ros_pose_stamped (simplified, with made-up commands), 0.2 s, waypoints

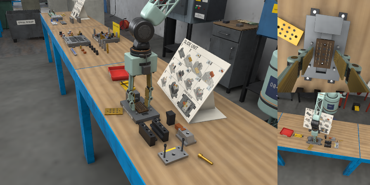R 910 -153 46, 0 0 -100, -100 0 0, 62. Camera 1316 643 580, -40 -79 -47, -90 44 1
pose: {position: {x: 0.9095, y: -0.1526, z: 0.0462}, orientation: {x: 0.706, y: -0.709, z: 0.000, w: 0.002}}
gripper: {position: 0.0619}

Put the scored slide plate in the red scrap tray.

gripper: {position: 0.0559}
